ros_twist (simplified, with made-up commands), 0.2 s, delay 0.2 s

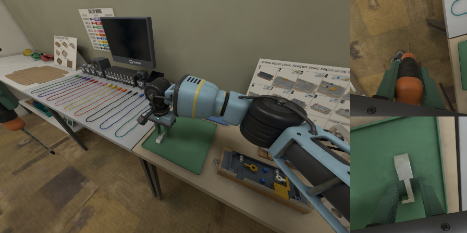R 575 32 26, 0 0 -100, 51 86 0, 32. L 405 299 304, 1 0 -100, 50 -86 1, 29. Base. Camera 224 -5 419, 76 -4 -65, -5 -100 0

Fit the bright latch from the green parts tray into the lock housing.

right_twist: {linear: {x: 0.000, y: 0.000, z: 0.000}, angular: {x: 0.00, y: 0.00, z: 0.00}}
right_gripper: {position: 0.032}
left_twist: {linear: {x: 0.000, y: 0.000, z: 0.000}, angular: {x: 0.00, y: 0.00, z: 0.00}}
left_gripper: {position: 0.000}
cmd_vel: {linear: {x: 0.000, y: 0.000}, angular: {z: 0.00}}
